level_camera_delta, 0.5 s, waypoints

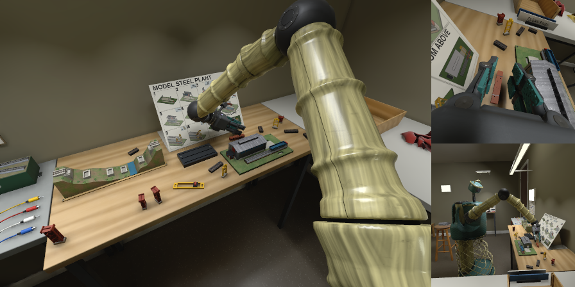R 107 509 785, 79 54 30, 36 -1 -93, 32. Base. Head -22 38. Camera 573, 0 61 79, 100 0 0

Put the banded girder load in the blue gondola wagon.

R500526500500499500500 B500500500
